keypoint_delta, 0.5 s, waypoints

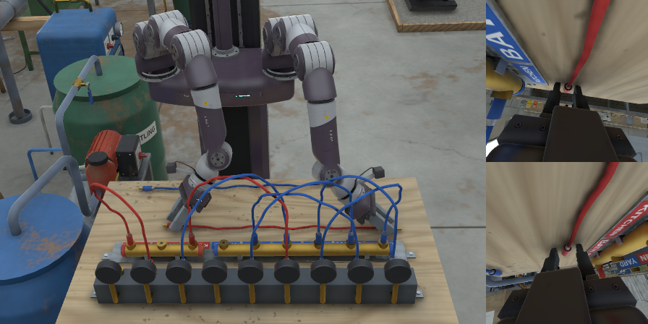R -241 1064 1274, -59 78 -22, 26 -7 -96, 35. L 315 1064 1226, 70 70 -10, 14 1 99, 26. Base. Camera 1084, -3 57 82, 100 5 0

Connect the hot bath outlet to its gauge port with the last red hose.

R500501500509498467491503534 L500502501496499473503500525 B500500500
